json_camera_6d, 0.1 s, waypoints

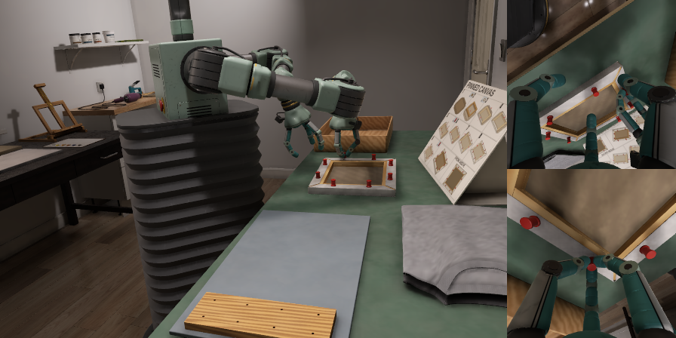R 317 -55 1447, 8 95 30, -98 3 20, 6, tips 0 -11 145, 10 6 145, -9 6 145. L 190 -76 1411, 42 86 30, 30 -44 85, 87, tips 0 52 147, 45 -26 146, -44 -25 147. Base. Camera 441, -8 -95 -29
{"right": {"position": [0.317, -0.055, 1.447], "rotation": [-0.184, 0.306, -0.934, -0.979, 0.025, 0.201], "gripper": 0.006, "thumb": [0.000, -0.011, 0.145], "index": [0.010, 0.006, 0.145], "middle": [-0.009, 0.006, 0.145]}, "left": {"position": [0.190, -0.076, 1.411], "rotation": [-0.860, 0.263, 0.438, 0.296, -0.442, 0.847], "gripper": 0.087, "thumb": [0.000, 0.052, 0.147], "index": [0.045, -0.026, 0.146], "middle": [-0.044, -0.025, 0.147]}, "base": [0.000, 0.000, 0.000]}

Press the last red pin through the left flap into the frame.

{"right": {"position": [0.317, -0.049, 1.449], "rotation": [-0.183, 0.306, -0.934, -0.979, 0.024, 0.200], "gripper": 0.008, "thumb": [0.000, 0.008, 0.134], "index": [-0.014, -0.009, 0.127], "middle": [0.015, -0.008, 0.128]}, "left": {"position": [0.190, -0.075, 1.411], "rotation": [-0.860, 0.263, 0.438, 0.296, -0.442, 0.847], "gripper": 0.088, "thumb": [0.000, 0.052, 0.147], "index": [0.045, -0.025, 0.146], "middle": [-0.044, -0.026, 0.147]}, "base": [0.000, 0.000, 0.001]}
